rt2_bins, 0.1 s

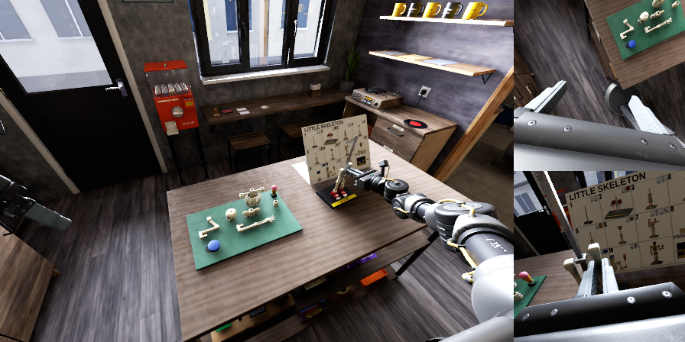R 707 -609 155, 95 21 -23, 21 -98 -1, 11. L 457 298 442, 23 -13 -96, -50 -86 0, 110. Base. Camera 133 -23 731, 75 -20 -63, -26 -97 0

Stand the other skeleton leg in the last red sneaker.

0 128 128 127 128 128 128 255 128 128 128 128 128 128 0 128 128 128
